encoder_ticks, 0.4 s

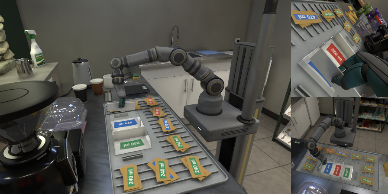R joints 9 43 -3 59 33 82 -110, 566 -14 93, 8 -12 -99, -1 99 -12, 0, tips 13 33 104, 17 42 105, 1 41 105. Torso joints 496. Base. Camera 632 835 509, -20 -89 -40, -97 24 -3
2153,2537,2013,2722,2421,2982,798,0,13,33,104,17,42,105,1,41,105,496,0,0,2048

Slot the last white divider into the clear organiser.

1978,2468,1970,2818,2354,2872,913,0,17,59,90,16,25,96,4,32,99,496,0,0,2048
